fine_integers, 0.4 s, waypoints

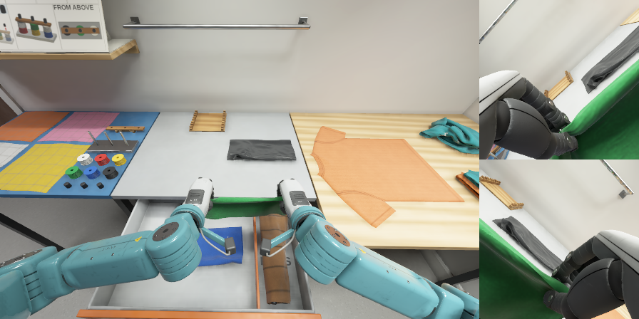R 460 -116 856, 42 0 -91, 91 -1 42, 0, tips 16 42 122, 21 57 124, 4 58 124. L 462 85 857, 42 0 -91, -91 1 -42, 0, tips 15 -37 125, 21 -52 126, 4 -51 126. Base. Head 0 45. Camera 179 0 1292, 71 0 -71, 0 -100 0
46003,-11617,85587,19863,19727,4435,49,1594,4183,12212,2093,5693,12410,435,5770,12423,46234,8508,85655,-19745,19879,-4372,0,1538,-3697,12535,2141,-5152,12598,404,-5141,12562,0,0,0,10,7846

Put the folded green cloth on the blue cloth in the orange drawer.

46379,1567,79717,19969,19864,4265,0,1625,5035,11885,2068,5010,12163,444,5505,12310,46539,21707,79693,-19835,19964,-4239,0,1662,-5771,11748,1987,-3899,12088,472,-4495,12224,2,8,0,26,7840
